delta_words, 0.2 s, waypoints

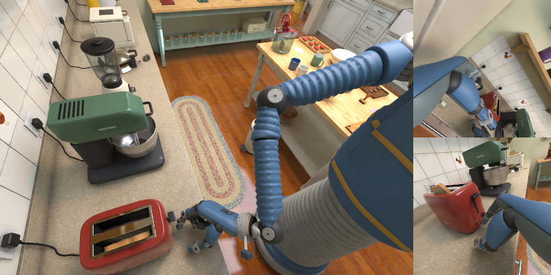R -23 788 131, -61 71 -35, -55 -6 83, 34, tips 27 34 198, 27 119 200, 11 70 120, -19 65 107. L 177 427 -167, -68 20 71, 65 -29 70, 154, tips 26 17 196, 37 -167 198, 7 -168 200, -22 -169 194. Camera 836, 5 80 60, 100 -7 0

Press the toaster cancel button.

R right 31 up 23 away 25 tipaway 2 ccw 2 open 6t499496500i500502500m500500499r500500500 L right 1 up 1 away 1 tipaway 0
